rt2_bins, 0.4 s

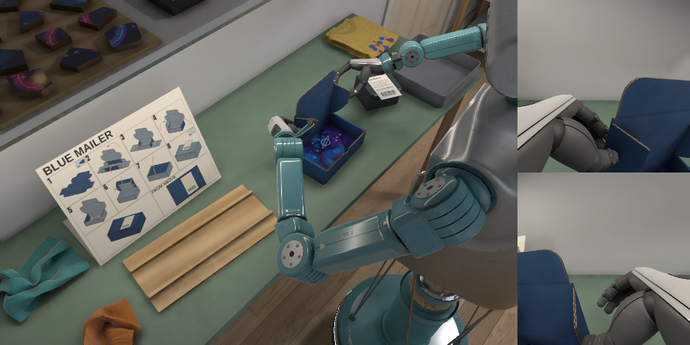R 514 -238 927, 10 78 -62, 99 -11 2, 43, tips 15 17 124, 21 75 125, 4 75 125. L 533 -7 927, -5 -79 -61, -100 6 0, 7, tips 14 -35 124, 21 -56 125, 4 -56 125. Base. Camera 36 785 1856, 39 -50 -77, -78 -63 1

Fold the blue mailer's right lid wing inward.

0 123 145 128 128 128 128 144 128 129 128 128 128 128 128 128 128 128 128 128 128 128 128 255 128 128 128 128 129 128 128 128 128 128 128 128
